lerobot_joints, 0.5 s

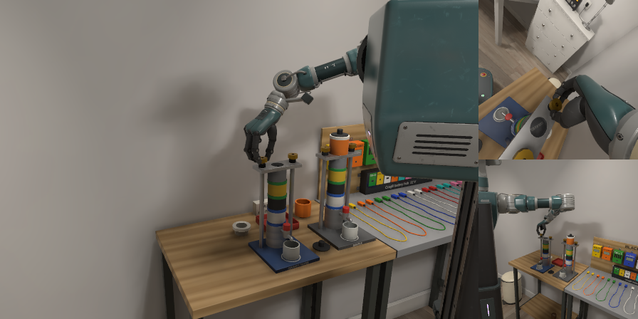R joints 73 108 -92 112 -59 49 118, 337 -405 299, -1 0 -100, 65 76 -1, 20, tips 14 29 123, 24 64 125, 5 63 124, -10 43 56, -22 42 51. Torso joints 858. Base. Camera 169 578 595, 22 -93 -29, -97 -23 -1
{"j1.pos": 72.6, "j2.pos": 107.5, "j3.pos": -91.9, "j4.pos": 112.4, "j5.pos": -58.5, "j6.pos": 48.6, "j7.pos": 117.7, "grip.pos": 21, "thumb_x.pos": 14.3, "thumb_y.pos": 28.5, "thumb_z.pos": 123.5, "index_x.pos": 23.6, "index_y.pos": 64.4, "index_z.pos": 124.6, "middle_x.pos": 5.4, "middle_y.pos": 63.4, "middle_z.pos": 124.0, "ring_x.pos": -10.2, "ring_y.pos": 43.3, "ring_z.pos": 55.8, "little_x.pos": -21.9, "little_y.pos": 41.9, "little_z.pos": 50.8, "t1.pos": 858.1, "forward.pos": 0.0, "left.pos": 0.0, "turn_left.pos": 0.0}

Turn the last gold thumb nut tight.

{"j1.pos": 69.2, "j2.pos": 110.3, "j3.pos": -90.5, "j4.pos": 116.8, "j5.pos": -63.8, "j6.pos": 40.0, "j7.pos": 131.3, "grip.pos": 6, "thumb_x.pos": 18.2, "thumb_y.pos": 48.6, "thumb_z.pos": 116.5, "index_x.pos": 21.8, "index_y.pos": 53.6, "index_z.pos": 121.6, "middle_x.pos": 5.4, "middle_y.pos": 56.4, "middle_z.pos": 121.1, "ring_x.pos": -10.2, "ring_y.pos": 42.9, "ring_z.pos": 55.8, "little_x.pos": -21.5, "little_y.pos": 41.9, "little_z.pos": 50.8, "t1.pos": 857.9, "forward.pos": 0.0, "left.pos": 0.1, "turn_left.pos": 0.0}
